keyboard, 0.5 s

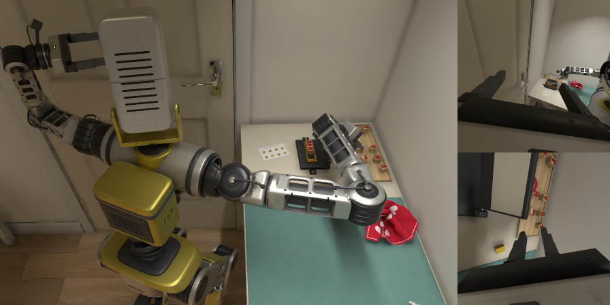R 395 870 829, 64 74 22, 63 -67 41, 30. L -379 530 916, 93 7 36, 35 12 -93, 110. Base. Camera 974, -2 72 69, 100 2 0

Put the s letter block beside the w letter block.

R> d56 f28 k25 q34 j8
